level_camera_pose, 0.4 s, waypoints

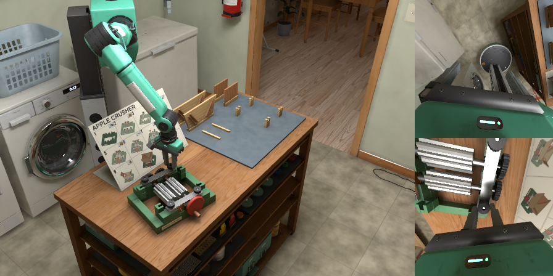R -153 1025 1271, 1 100 0, -86 0 51, 29. L -230 709 2303, -1 100 0, 22 0 -98, 110. Base. Camera 1138, 0 58 82, 100 0 0
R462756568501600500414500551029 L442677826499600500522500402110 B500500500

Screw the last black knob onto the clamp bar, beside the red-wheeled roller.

R461757568500600500484500599039
